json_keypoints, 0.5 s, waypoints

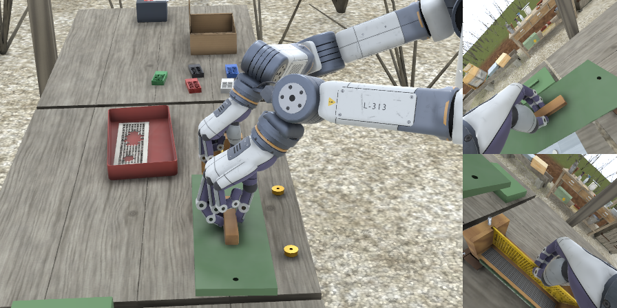R 613 2 134, -8 5 -100, 98 16 -7, 0, tips 16 40 124, 20 54 124, 5 51 122, -10 40 66, -21 39 60. L 619 336 230, 0 0 -100, -100 2 0, 14, tips 16 -34 125, 22 -64 124, 4 -64 124, -10 -40 66, -21 -39 59. Base. Camera 679 1350 850, -5 -89 -45, -100 7 -1
{"right": {"points": [622.4, -4.2, 253.8, 602.9, 0.3, 135.1, 622.6, 3.5, 133.6], "thumb": [16.0, 40.2, 123.9], "index": [20.3, 53.8, 124.1], "middle": [4.9, 51.2, 122.1], "ring": [-10.0, 40.1, 66.0], "little": [-21.4, 39.2, 59.8]}, "left": {"points": [619.7, 335.9, 349.7, 602.2, 336.0, 229.7, 636.5, 335.3, 229.6], "thumb": [16.1, -34.5, 125.4], "index": [22.4, -63.9, 124.1], "middle": [4.1, -63.8, 123.9], "ring": [-9.8, -40.3, 65.7], "little": [-21.3, -38.8, 59.4]}, "base": [0.0, 0.0, 0.000]}

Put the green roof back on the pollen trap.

{"right": {"points": [622.3, -4.0, 252.1, 603.0, 0.4, 133.4, 622.6, 3.6, 131.9], "thumb": [14.5, 42.1, 123.4], "index": [20.3, 47.8, 122.1], "middle": [4.9, 50.2, 122.1], "ring": [-9.9, 40.0, 65.8], "little": [-21.5, 39.2, 59.6]}, "left": {"points": [619.6, 335.6, 350.3, 609.1, 335.5, 230.4, 629.5, 335.1, 230.3], "thumb": [17.2, -59.2, 116.1], "index": [21.3, -52.1, 120.1], "middle": [4.6, -53.2, 119.2], "ring": [-9.8, -40.4, 64.9], "little": [-20.5, -38.9, 58.7]}, "base": [0.0, -0.1, 0.000]}
